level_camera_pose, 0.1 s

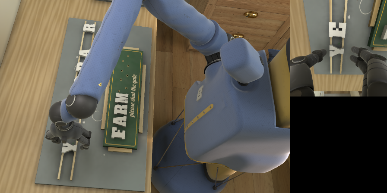R -130 1189 413, 3 100 0, 100 -3 -6, 73, tips 0 -49 177, 15 47 178, -15 47 178. Base. Camera 1268, 12 88 46, 99 -13 0
R468797353503600500600497494073t500500500i500500500m500500500 B500500500

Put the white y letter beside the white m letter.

R466799351502600500600498494073m500501500
